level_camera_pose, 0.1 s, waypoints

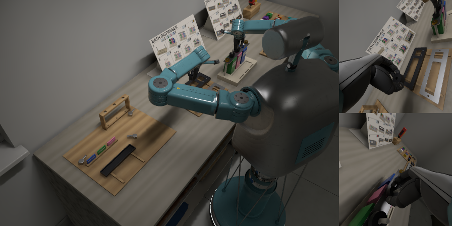R 424 977 1513, 1 100 0, 57 -1 82, 29, tips 15 24 124, 24 68 126, 5 69 126. L 122 912 1155, 0 100 0, 31 0 -95, 25, tips 15 -28 124, 24 -68 125, 6 -68 124. Base. Camera 1139, 0 72 70, 100 -1 0
R606744628501600500557499582029t500500500i500500500m500500500 L531728539500600500531500405025t500500500i500500500m500500500 B500500500

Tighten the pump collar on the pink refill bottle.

R606744628500600500512500599036t499496500i500504500m500502500 L530728539500600500530500405010t501480493i499511497m500509498
